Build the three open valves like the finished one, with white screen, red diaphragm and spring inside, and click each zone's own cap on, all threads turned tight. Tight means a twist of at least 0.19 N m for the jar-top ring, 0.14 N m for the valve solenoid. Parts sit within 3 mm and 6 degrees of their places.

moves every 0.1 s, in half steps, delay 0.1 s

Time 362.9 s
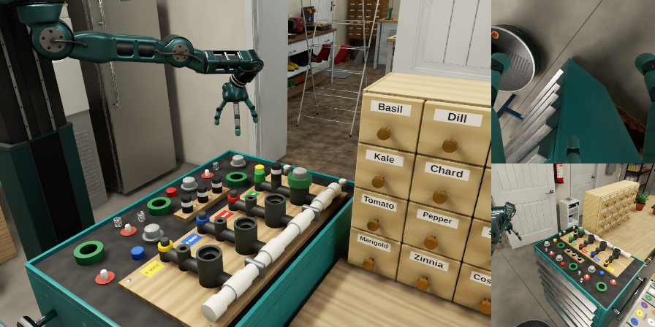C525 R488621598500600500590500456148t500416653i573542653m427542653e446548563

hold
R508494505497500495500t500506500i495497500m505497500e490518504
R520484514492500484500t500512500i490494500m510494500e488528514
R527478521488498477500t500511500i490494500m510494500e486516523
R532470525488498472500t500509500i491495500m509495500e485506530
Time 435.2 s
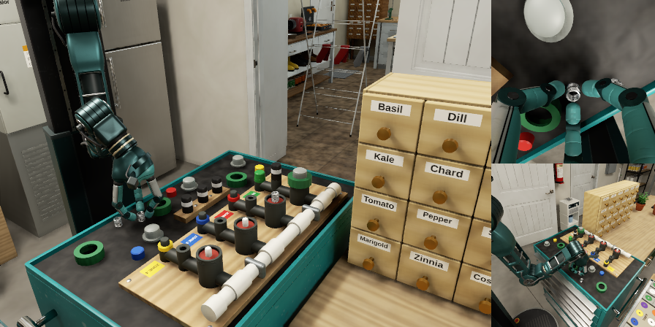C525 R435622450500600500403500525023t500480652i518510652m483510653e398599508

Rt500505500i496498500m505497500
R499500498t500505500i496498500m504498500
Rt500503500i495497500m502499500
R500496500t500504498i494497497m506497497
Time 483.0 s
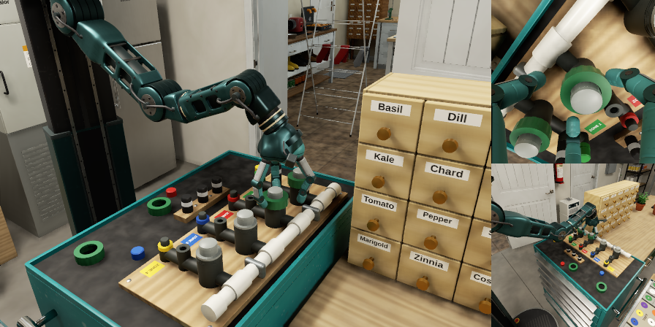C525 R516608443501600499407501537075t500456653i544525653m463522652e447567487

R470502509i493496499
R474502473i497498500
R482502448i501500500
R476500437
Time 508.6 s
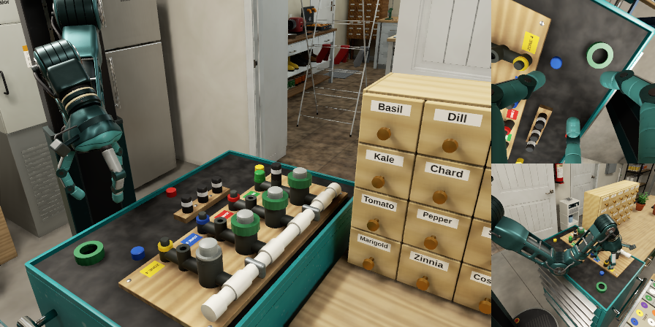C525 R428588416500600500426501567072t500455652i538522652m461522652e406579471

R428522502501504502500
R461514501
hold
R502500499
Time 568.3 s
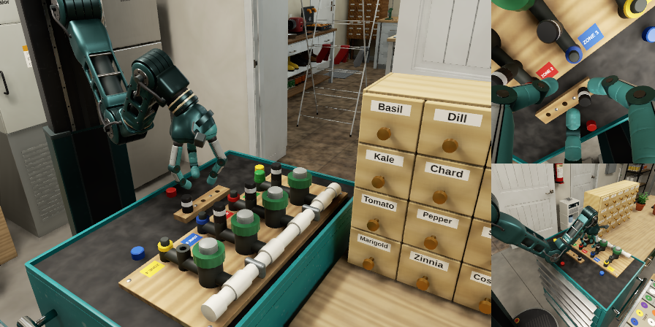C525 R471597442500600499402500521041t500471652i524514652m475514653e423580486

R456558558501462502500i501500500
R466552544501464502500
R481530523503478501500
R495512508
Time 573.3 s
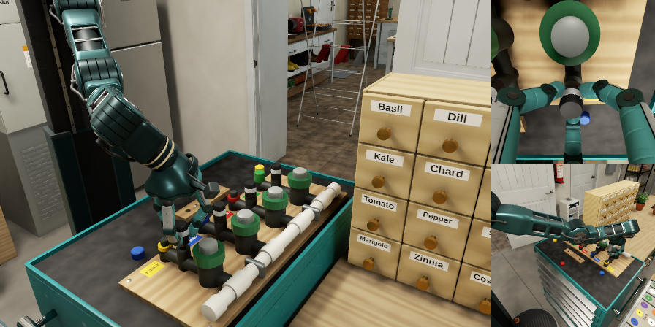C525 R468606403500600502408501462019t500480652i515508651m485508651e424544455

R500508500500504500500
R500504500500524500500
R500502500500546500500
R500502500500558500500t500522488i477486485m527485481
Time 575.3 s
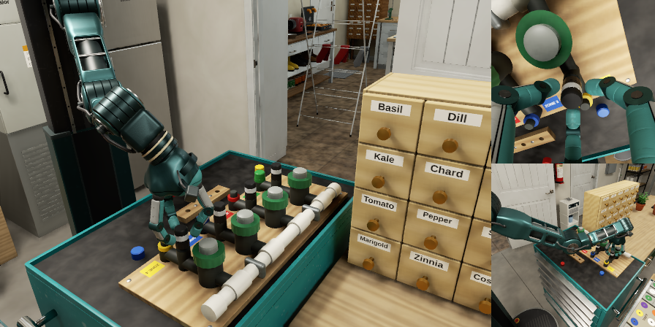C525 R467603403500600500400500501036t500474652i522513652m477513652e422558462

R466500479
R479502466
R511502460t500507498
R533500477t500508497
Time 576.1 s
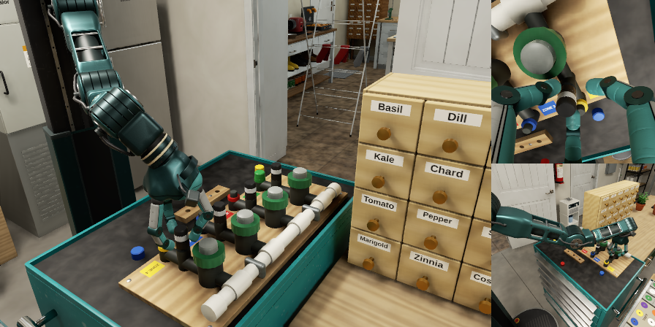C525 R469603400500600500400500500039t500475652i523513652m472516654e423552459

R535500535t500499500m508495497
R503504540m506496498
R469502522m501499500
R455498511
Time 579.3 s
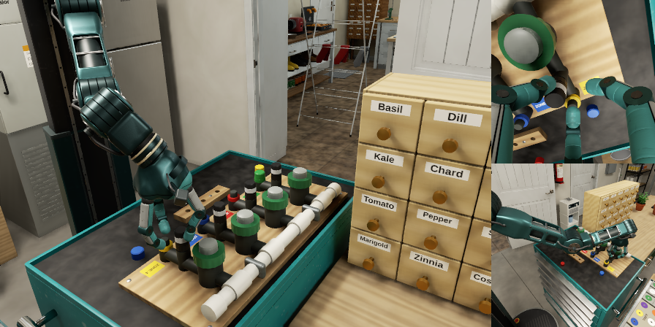C525 R463604398500600500400500500038t500471653i522513652m477513653e420556460

R537496515t500502499
R536500532
R547500523t500499500m500500499
R552500520m504498498
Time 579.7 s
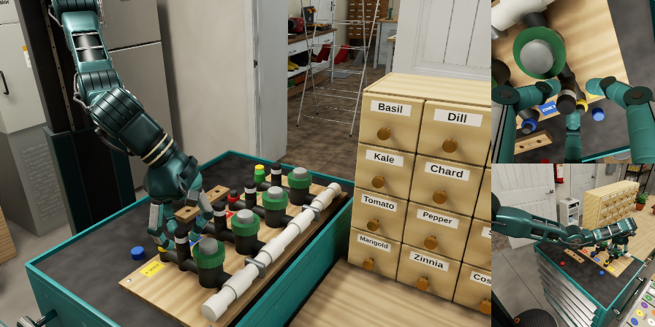C525 R469603400500600500400500500039t500474652i522513652m472516654e423552459

R535500535m507496497
R502502541
R467500523m501499500
R456498497
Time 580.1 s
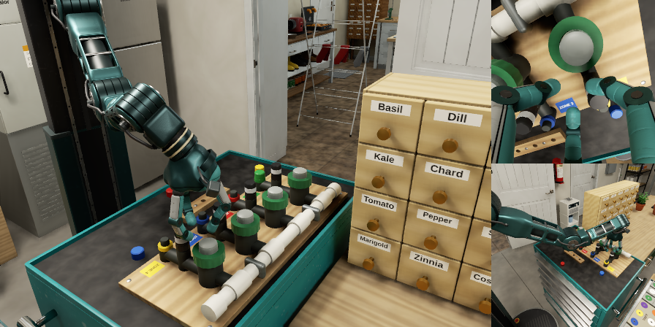C525 R475603406500600499400500500036t500474652i523513653m478513652e426557463

R456500485
R468498487
hold
hold
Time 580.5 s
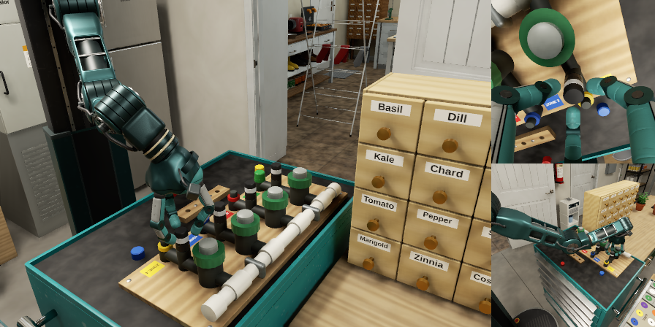C525 R467603403500600500400500500036t500474652i523513653m477513652e422558462

hold
hold
hold
hold
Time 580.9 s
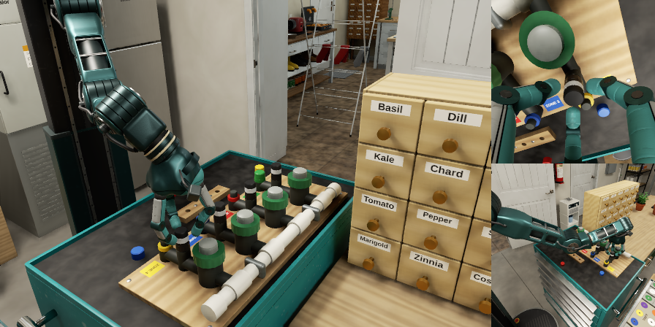C525 R468603403500600500400500501036t500474652i523513652m477513652e422558462

hold
R500498500
hold
hold
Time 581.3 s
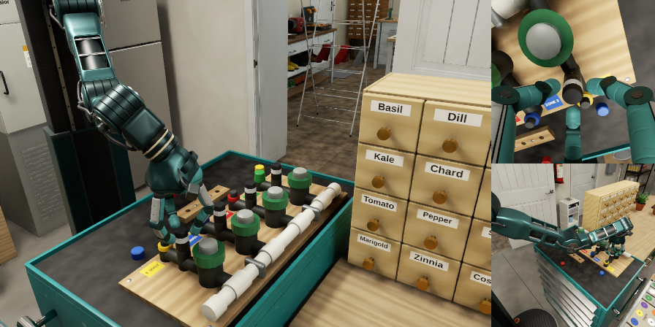C525 R468603403500600500400500501036t500474652i523513652m477513652e422558462

hold
R505500511
R509500523
R504500537
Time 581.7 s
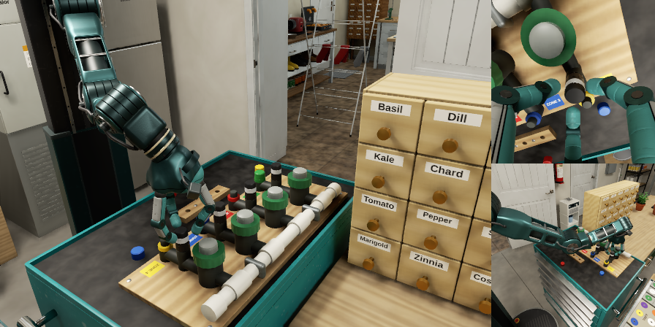C525 R468603405500600500400500501036t500474652i523513652m477513652e422558462

R488500542
R466502521
R455500488i492495498
R476498465i497498499
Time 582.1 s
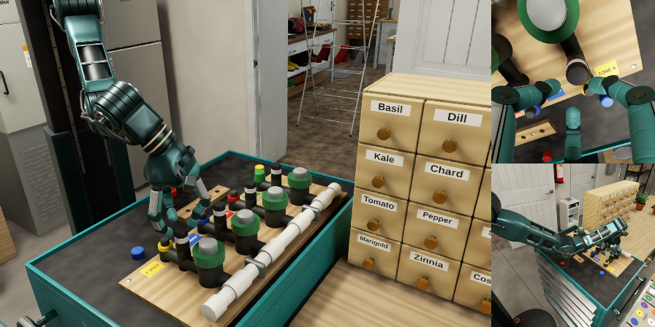C525 R464603409500600499400500501037t500474652i524514653m477513652e420565467

R507500458
R503500451i501500500
R486500443
R497504448
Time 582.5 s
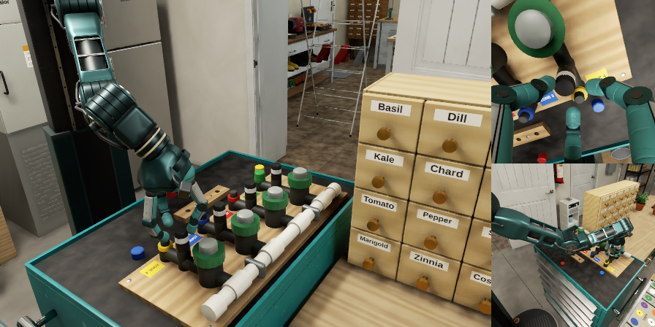C525 R464602403500600500400500499040t500467654i522513652m477513652e420559462

R521504461t500509498
R534498498t500504499
R535496530t500501500
R541498529t500499500
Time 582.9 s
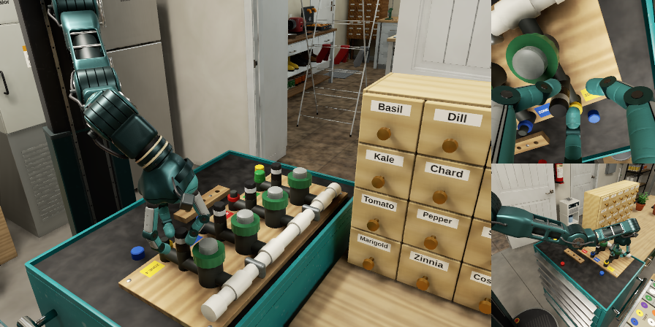C525 R467603397500600500400500501035t500475652i523513652m477513652e422550457

R554500519
R545502528
R520502544m507496498
R482502532
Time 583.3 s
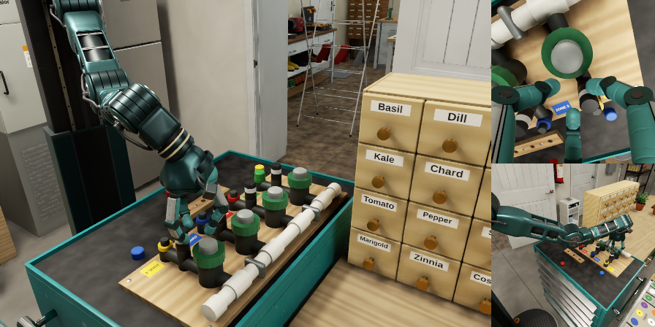C525 R475603404500600500400500500037t500474652i523513652m476514653e426552460

R456498505m501500500
R452500487
R452502483
R456502489i506504502
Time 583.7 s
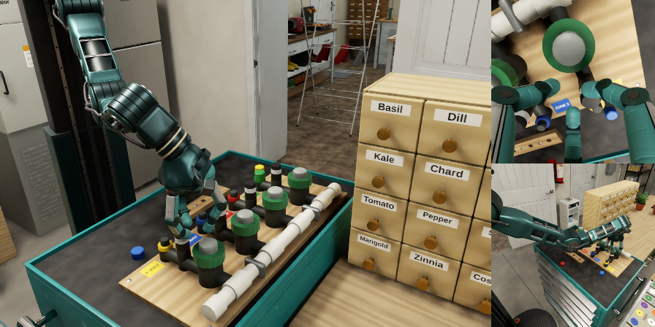C525 R473603404501600499400501498031t500474652i516509650m478513652e424558463

Ri510506504
hold
R504500500i501500500
R512504500t500501500
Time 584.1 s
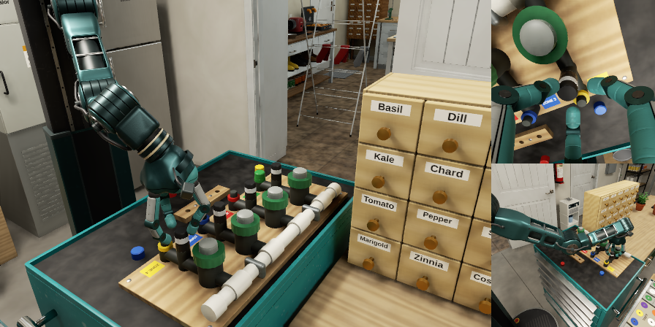C525 R466603403501600500400501501038t500473652i524514653m477513652e422558462

hold
R501500502500478500500t500505500i496497500m504498500
R496500500500440500500
R495500499500428500500t500505500i496498500m504498500
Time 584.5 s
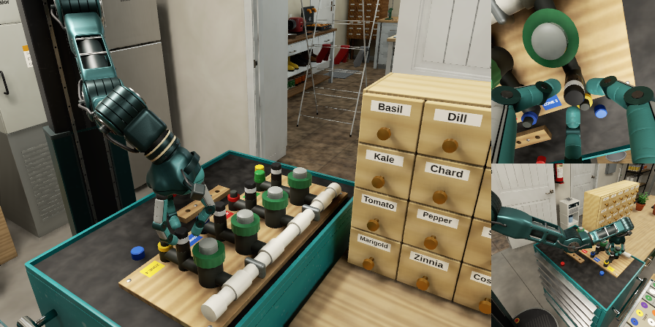C525 R468603403500600500401500489033t500476652i522513652m479512652e422557461

R500504500502454499500t500505500i496497500m504498500
R503508501t500500499i496497500m504498500
Rt500499500i496498500m504498500
Ri499500500m504497500
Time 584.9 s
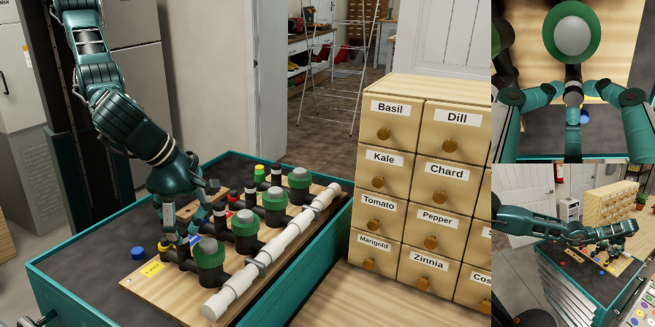C525 R468604403500600500408500461024t500479652i518510653m483510653e424547456

Rt500508497i490494495m509495495
R500500500500514500500t500519492i478487487m521488487
R502500499500548500500t500526486i468482477m530483477
R502500499498578501500t500525486i469482477m529483477
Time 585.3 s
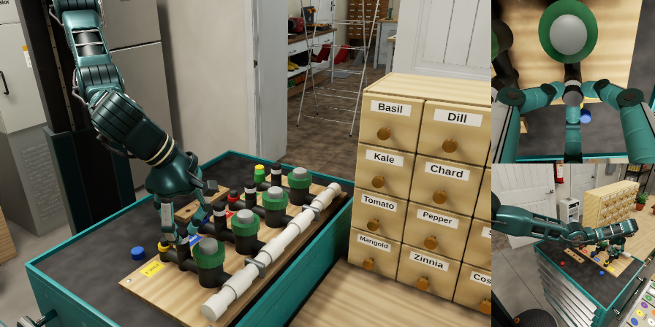C525 R467604403500600501405500469020t500481652i516509652m486508652e424548457

R500500500498596501500
R499498498500606500500
R500498500500610500500
R501498497499608498500
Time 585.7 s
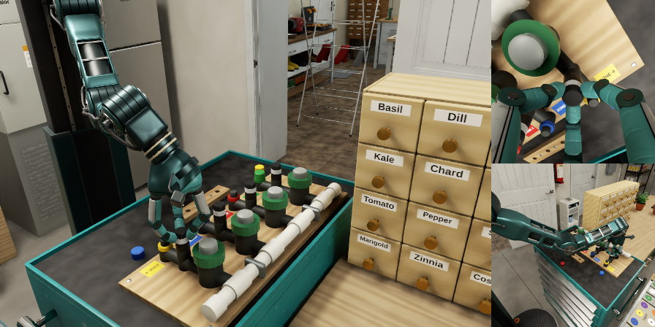C525 R468604404500600501407499538019t500481652i516509652m487508651e422562465

R501498497499572498500
R500498496498530501500m527484479
hold
R498498497500504500500
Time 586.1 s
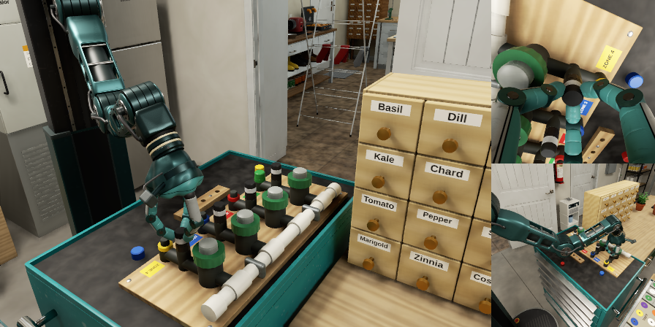C525 R468604404500600500430500571019t500481652i516509652m486508651e424567470

hold
hold
R499498498500506500500t500520489i475486483m523487484
Rt500508497i490494495m510495496
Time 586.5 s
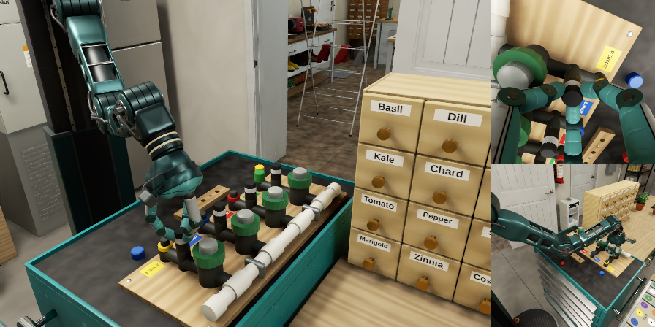C525 R468604404500600500430500571019t500481652i515509652m486508651e424567470

Rt500499500i501500500m501500500
Rt500499500i501501500m499500500
Rt500499499i502501500
R502496499501498502500t500499499i502501500m499500499
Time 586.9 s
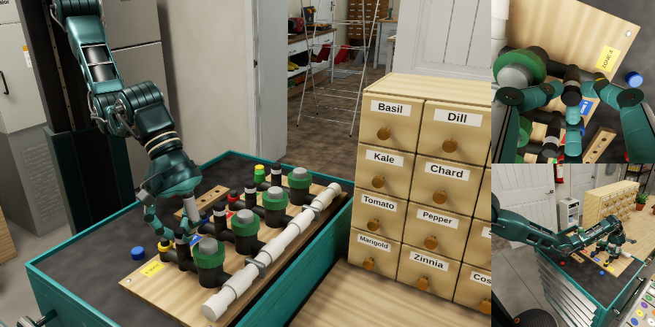C525 R467604403501600500432501573023t500478652i516509652m483510652e424567471

R500484500501486502500t500495500i505503500m496502499
R497468502500474500500t500492500i508504500m492505499
R487458506500466500500t500494500m492505500
R477458512500464500500t500497500m494503501
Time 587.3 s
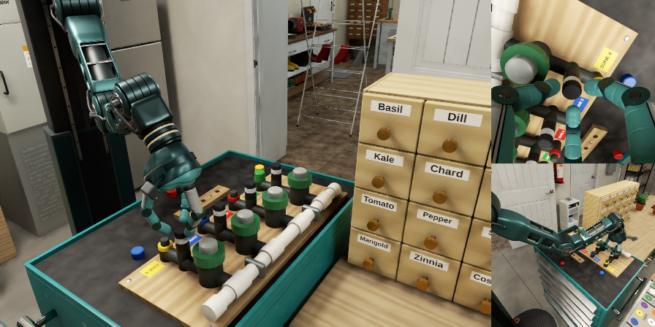C525 R467599403500600499423500564035t500472652i522513652m478512651e424566469

R465474516502464499500t500499501
R454496521503466501500
R454516524501466502500
R455526523500466500500
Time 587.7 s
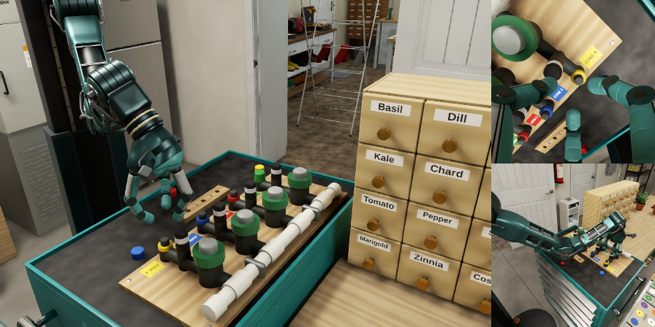C525 R459595407500600500409500541042t500471653i525514652m475515652e419567468

R459534521502466499500i501500500
R460536520502466499500
R462540518501466502500
R464542517501466502500
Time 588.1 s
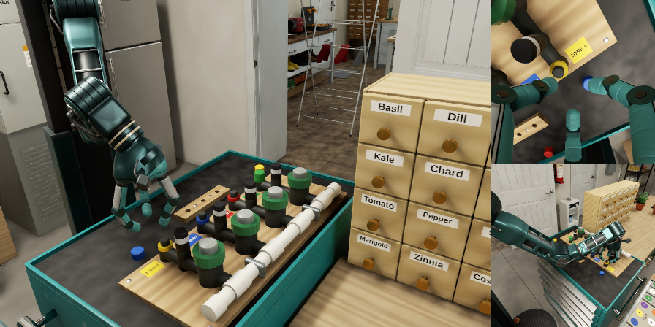C525 R450603412500600500401500517042t500470653i525515652m474515652e413572471

R465542516500466500500
R467544515502464499500
R473540514500464500500
R480534510500468500500
